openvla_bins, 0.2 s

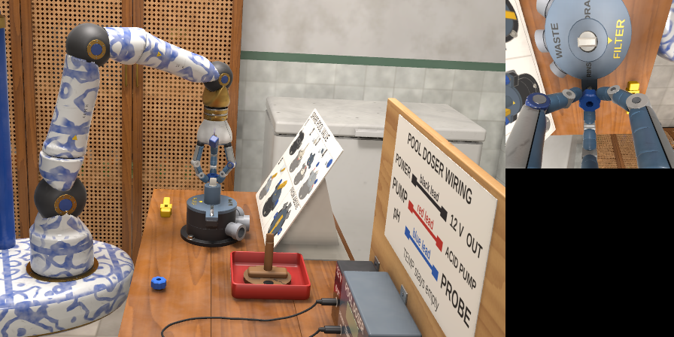R -100 19 1728, -6 95 30, -88 -20 43, 24, tips 0 -20 146, 17 9 146, -18 10 146. Camera 1507, 6 -95 -30

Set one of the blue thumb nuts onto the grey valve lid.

128 129 128 128 128 128 17 128 128 128 128 128 128 128 128 128
